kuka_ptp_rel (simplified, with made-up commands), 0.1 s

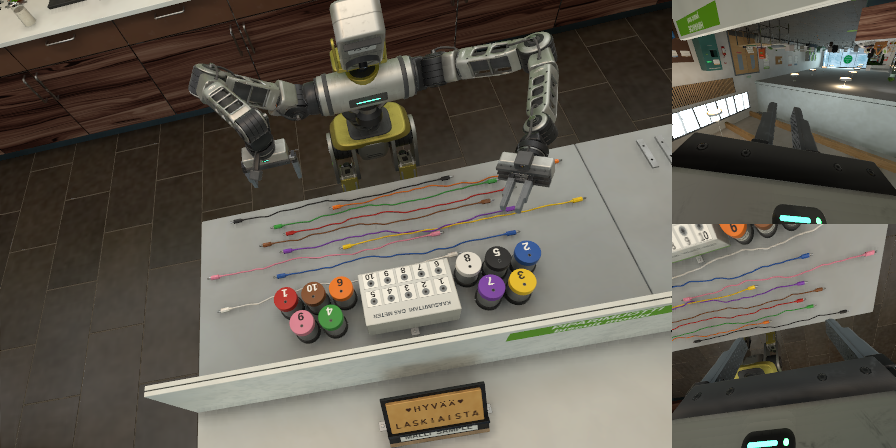R joints -14 135 38 95 -44 99 -149, 370 -291 391, 0 0 -100, 0 -100 0, 110. L joints 132 53 -123 83 -11 14 -69, 639 232 467, 81 -58 -6, 58 78 24, 21. Torso joints 426. Base. Camera 1112 -72 1351, -50 -7 -86, 14 98 -17

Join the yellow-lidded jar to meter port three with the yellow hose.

R: PTP_REL {A1 0.07, A2 -0.08, A3 -0.02, A4 0.06, A5 -0.02, A6 0.02, A7 0.00}
L: PTP_REL {A1 2.42, A2 -0.67, A3 -5.37, A4 0.75, A5 2.57, A6 -5.60, A7 5.21}
